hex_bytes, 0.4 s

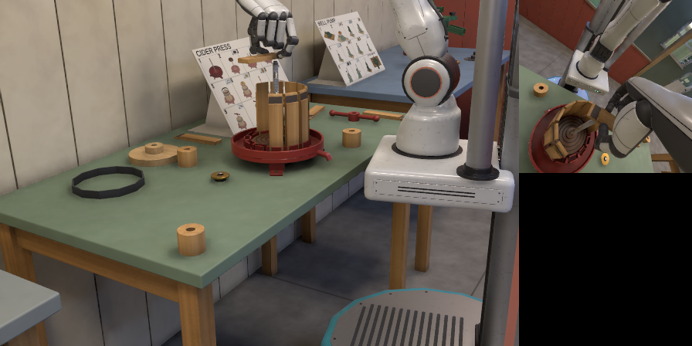R 25 265 1589, -1 100 -6, 75 -3 -66, 16, tips 24 40 154, 25 91 156, 9 63 89, -14 60 80, -31 60 72. Base. Camera 1302, -1 34 94, 100 3 0

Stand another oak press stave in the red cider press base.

7F67FC891800800800FD57F87CC81A7F383281E800800800800800800800800800800800800
